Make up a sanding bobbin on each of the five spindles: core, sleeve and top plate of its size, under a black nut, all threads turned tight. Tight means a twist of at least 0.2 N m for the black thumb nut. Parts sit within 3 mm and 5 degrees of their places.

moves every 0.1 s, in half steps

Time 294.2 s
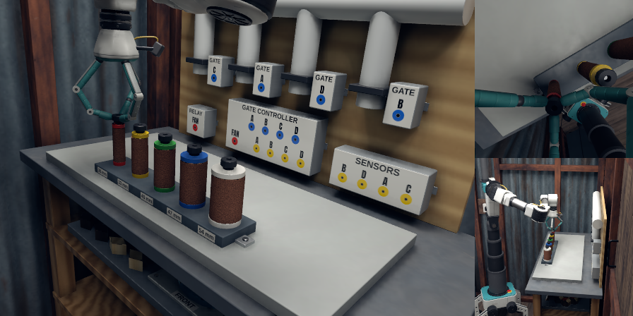C520 R440557446500600500465500406020t500484666i515508667m486509666e498485374

R498498497502648499500t500509495i489494494m510493494
R498498497502648499500t500510494i487493493m511492493e500510493
R496498498500648500500
R497498500500648500500m512493494
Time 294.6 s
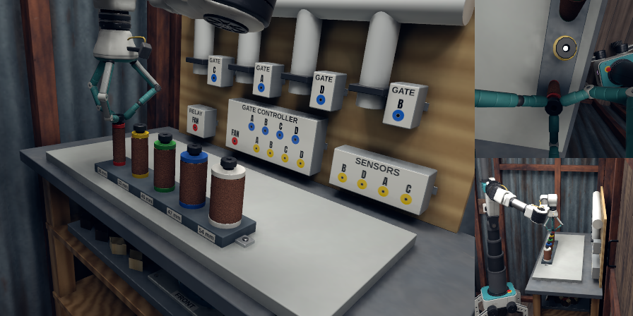C520 R440557446500600500411500454020t500484666i514508666m486508666e497487374

R497498500500648500500t500510495
R497498500500648500500
R497498500500648500500
R497498500500648500500
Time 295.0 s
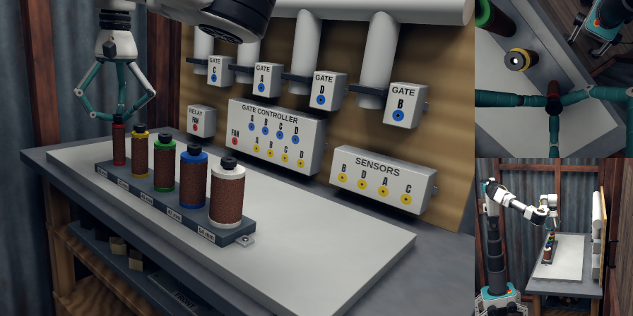C520 R440557446500600500411500546020t500484666i515508667m486509666e496491373

R497498500500648500500e496512498
R497498500500648500500
R497498500500648500500
R497498500500648500500
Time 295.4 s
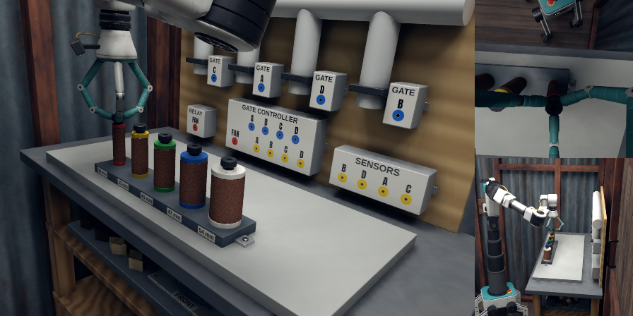C520 R440557446500600500476500597020t500484666i515508667m486509666e495493373

R497498500498648501500
R497498500498648501500
R497498500500648500500
R499498498500648500500e495516494
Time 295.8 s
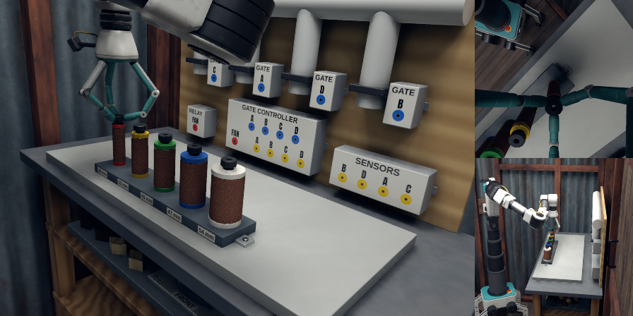C520 R440557446500600500557500582020t500484666i515508667m486509666e494497373

R499500498500648500500
R499500498500648500500
R499500498500648500500
R497500500498648501500
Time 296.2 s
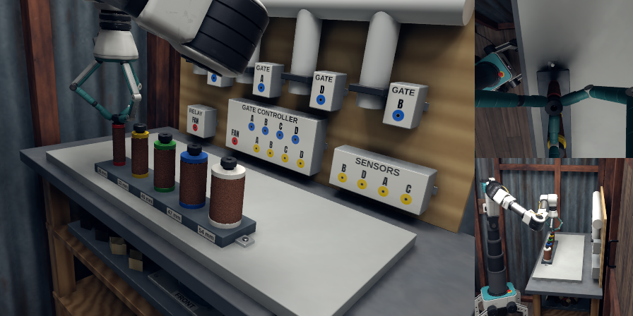C520 R440557446500600500599500512020t500484666i514508666m486509666e493501372

R497500500498640501500
R499500498500602500500e497512492
R499500498500556500500
hold
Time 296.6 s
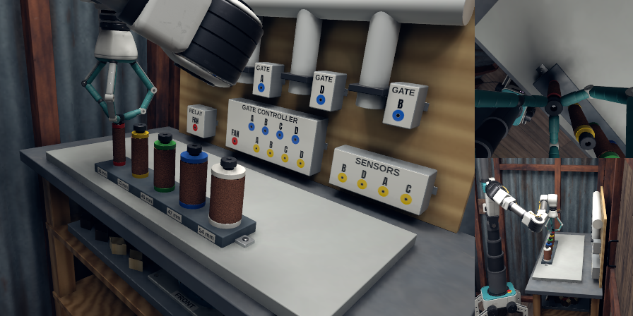C520 R440557446500600500591500458020t500484666i514508666m486509666e491504372

hold
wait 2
R499498498500498500500t500505498i493497497m506496497
R499498498500494500500t500499500i499500500m501500500
R499498498500476500500i501500500m499500500
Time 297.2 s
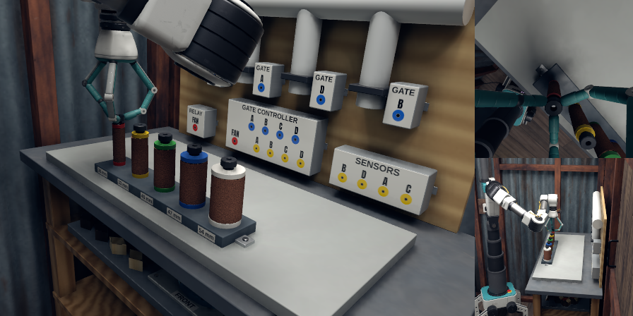C520 R440557446500600500591500459022t500482667i515508667m485509666e491504372

R496498498500450500500t500499500i502501500m499501500
R496498498500412500500t500499500i502501500m498501500
R496498498500382500500t500498500i502501500m498502500
R499498498500362500500t500496499i503502500m497502500
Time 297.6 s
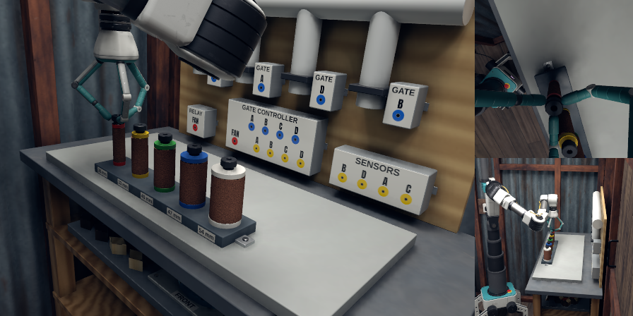C520 R440557445500600500600500508027t500480667i517509667m483510667e492502372

R499496498500354500500t500497500
R497496500500352500500
R497496500500352500500t500499501
R496496498500352500500m499500501e512472499
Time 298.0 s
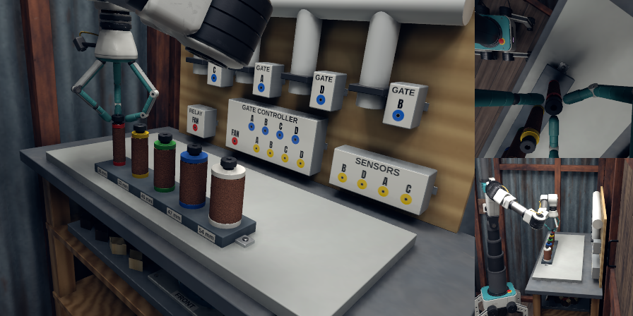C520 R441557446500600500560500580032t500477667i519511667m481511667e493498373

R496496498500350500500
R496496498500350500500
R497498500500350500500
R497498500500352500500i500501501
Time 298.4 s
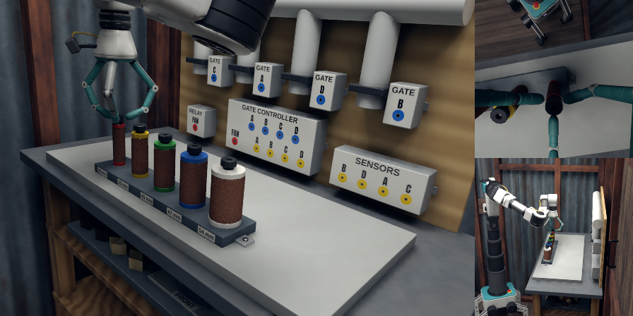C520 R440557446500600500479500598033t500477667i519511667m480511668e495494373

R497498500500352500500
R497498500500352500500
R496498498500350500500e509476498
R496498498500350500500
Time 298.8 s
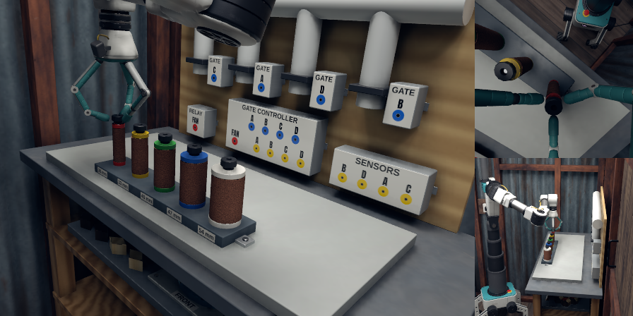C520 R440557446500600500413500549033t500477667i520512668m480511668e496491374

R498496497500352500500
R499496498500352500500
R499498498500352500500
R497498500502350499500
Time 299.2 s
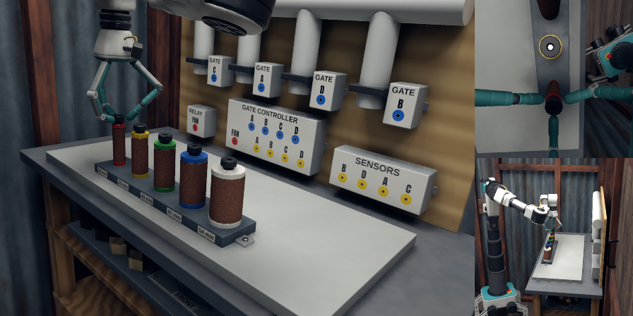C520 R440557446500600500406500466033t500477667i520512668m480511668e497488374

R497498500502350499500
R496498498502350499500
R497496500500352500500e509478496
R496498498500352500500
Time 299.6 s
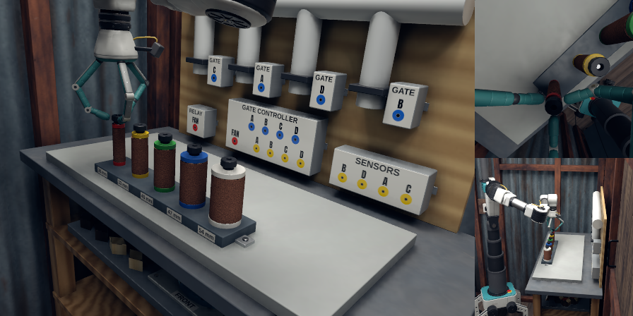C520 R440557446500600500464500407033t500477667i520512668m480511668e497486374

R499498498500352500500
R499498498500352500500
R499496498500358500500
R497498500500398500500
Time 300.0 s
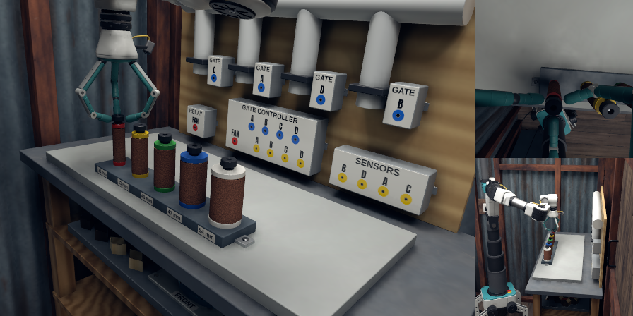C520 R440557446500600500545500410033t500477667i520512668m480511668e498483374

R497498500500444500500
hold
hold
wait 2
Rt500505500i496497500m505498500
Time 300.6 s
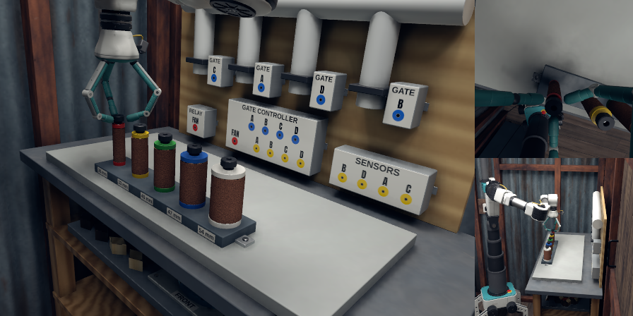C520 R440557446500600500558500418033t500477667i520512668m480511668e498483375

R496498498502502499500
R496498498502506499500t500505500i496497500m505498500
R496498498500512500500t500505500i495497500m504497500
R498498497500530500500t500501500i499499500m501499500
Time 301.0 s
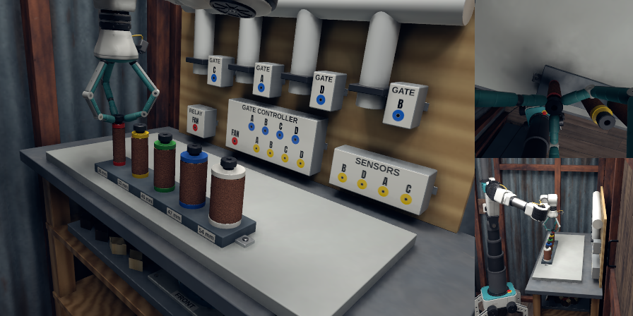C520 R440557446500600500555500417023t500483668i516509668m485509668e498483374

R498498497500552500500t500504497i494497496m505497496
R498498497500586500500t500508494i489494493m510494493
R497498500500616500500t500511493i486493491m513492492e501506494
R497496500500636500500
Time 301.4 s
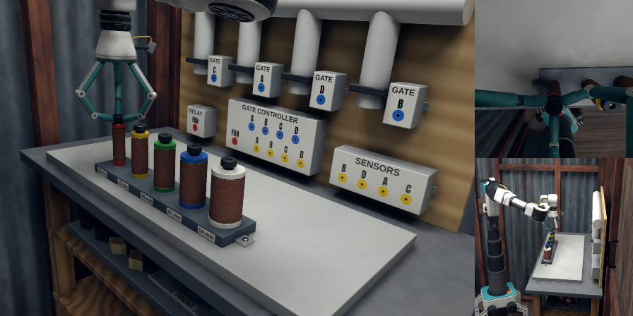C520 R440557446500600500517500401020t500483666i515508667m486508666e498484374

R496496498500646500500i487493493m512493494
R496496498500648500500
R496496498500648500500
R496496498500648500500
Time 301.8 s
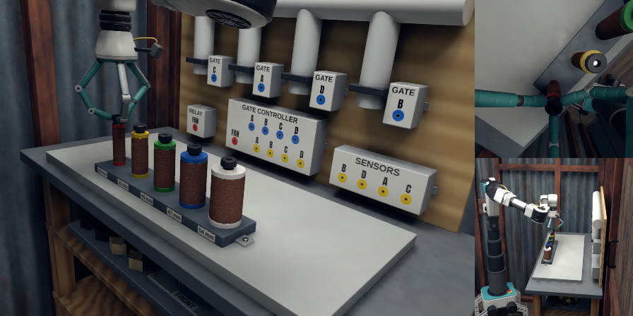C520 R440557446500600500438500421020t500484666i514508667m486508667e497486374

R496496498500648500500
R496496498499648498500e499510496
R498498497499648498500
R498498497499648498500
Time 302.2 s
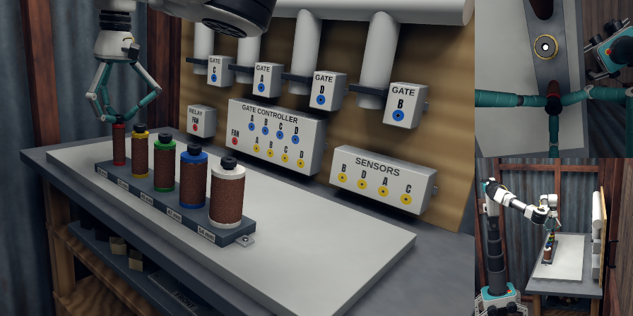C520 R440557446500600500400500494020t500484666i514508667m486508667e497489374

R498498497500648500500
R496498498500648500500
R496498498500648500500
R496498498499650498500
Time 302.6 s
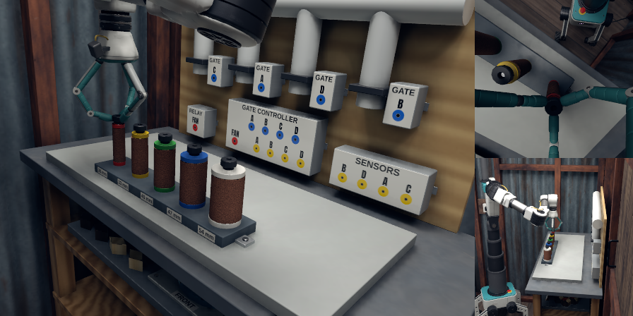C520 R440557446500600500430500571020t500484666i514508667m486508667e496492373

R496498498499650498500e498512497
R496498498500648500500
R498498497500648500500
R498498497500648500500
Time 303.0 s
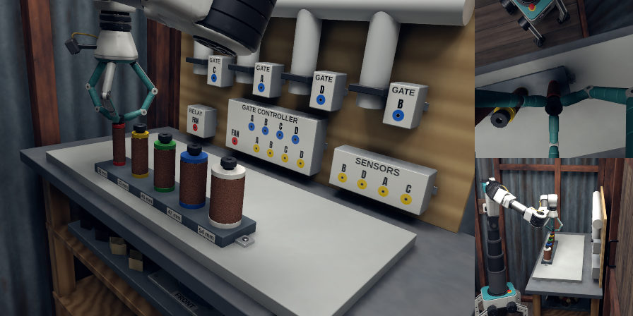C520 R440557446500600500507500600020t500484666i514509667m486508667e495495373

R496498498500648500500
R496498498500648500500
R496498498500648500500
R496498498500648500500
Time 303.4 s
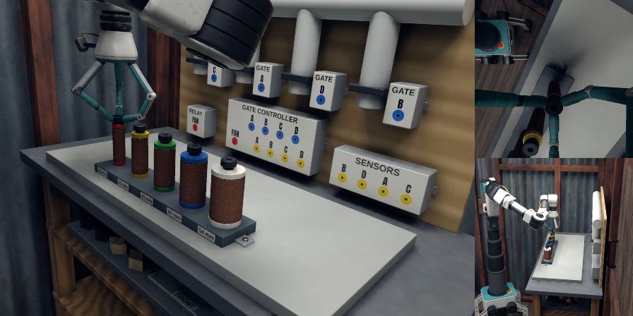C520 R440557446500600500579500561020t500484666i514509667m486509667e493499372

R496498498500648500500e494520492
R496498498500648500500
R497498500500640500500
R498498497500602500500
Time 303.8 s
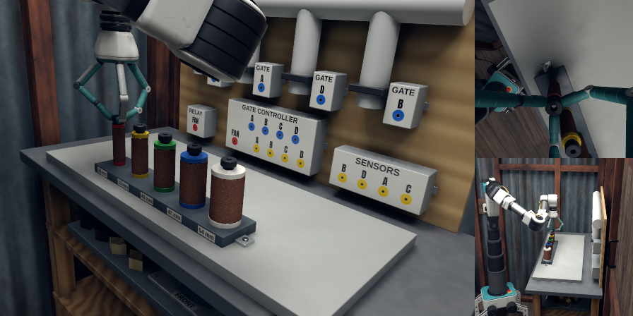C520 R440557446499600500598501481020t500484666i514509667m486508667e492503372

R498498497500556500500
hold
hold
hold
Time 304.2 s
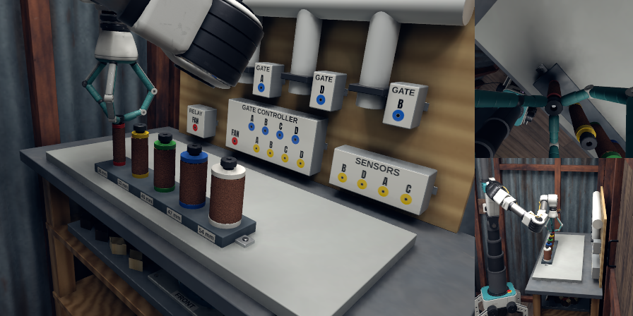C520 R440557445499600500591500458020t500484666i515508667m486508667e491504372

hold
Rt500505498i493496496m506496497
R497498500500494500500t500499500i499500500m501500500
R497498500500476500500i501500500m499500500
R497498500502452499500t500499500i501501500m498501500
R497498500502418499500t500498500i502501500
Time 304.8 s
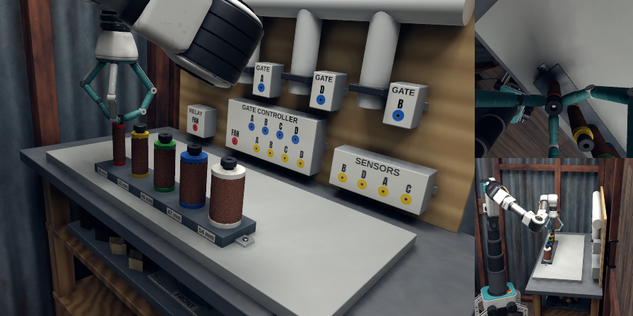C520 R440557446500600500595500468024t500482667i516509667m484509667e491504372

R496498498502388499500t500497500i502501500m498502500
R498496497500368500500t500496500i503502500m497502500
R499496498500360500500t500499500i502501500e516468498
R499496498500358500500t500499500i502501500m498501500
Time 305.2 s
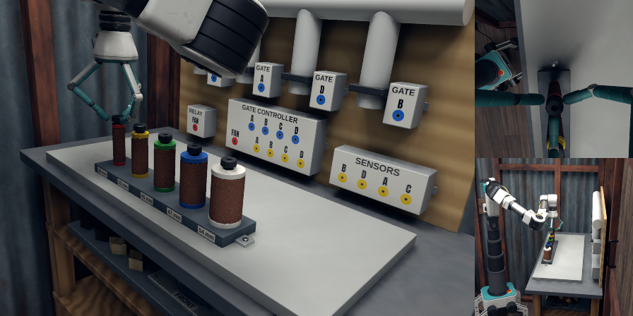C520 R440557445500600500594500535031t500478667i519511668m481511667e493500372

R497498500500356500500
R496498498500356500500t500499501
R497496500500356500500
R499498498500358500500
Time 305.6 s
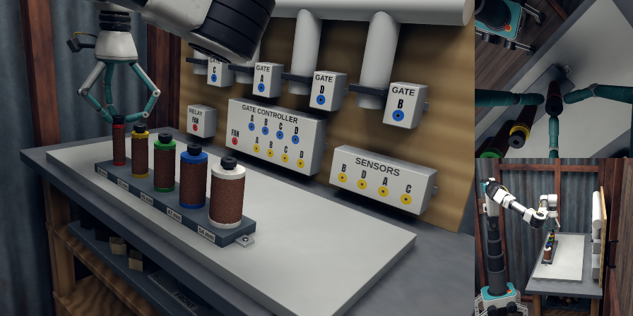C520 R440557445500600500538500593032t500478667i520511668m480511667e494496373

R499496498500358500500
R497498500500358500500
R497498500500356500500e508474501
R497498500500356500500
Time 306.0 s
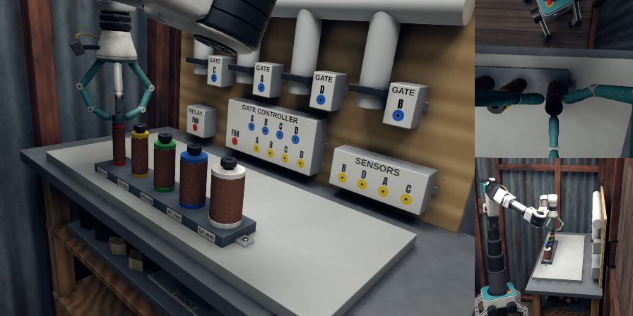C520 R440557445500600500458500591032t500477668i520511668m480511667e495493373

R497496500500356500500
R496496498502358499500
R498498497502358499500
R496498498502358499500
